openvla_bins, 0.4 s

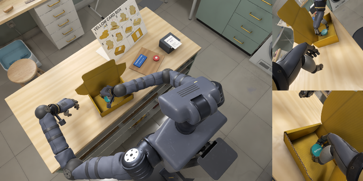R -187 55 1222, 1 44 90, -89 -41 21, 46, tips 14 16 124, 21 77 125, 4 78 126, -13 71 121, -28 73 109. L -377 124 1103, 1 44 90, -59 73 -35, 37, tips 15 -21 124, 21 -73 125, 4 -73 125, -13 -73 122, -27 -75 110. Base. Camera 2025, -1 -44 -90

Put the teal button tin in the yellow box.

129 136 145 128 128 128 84 128 117 130 129 134 129 128 133 129 128 128 128 128 128 128 128 128 128 128 128 128 100 128 128 128 128 128 128 128 128 128 128 128 128 128 128 128 128 128 128
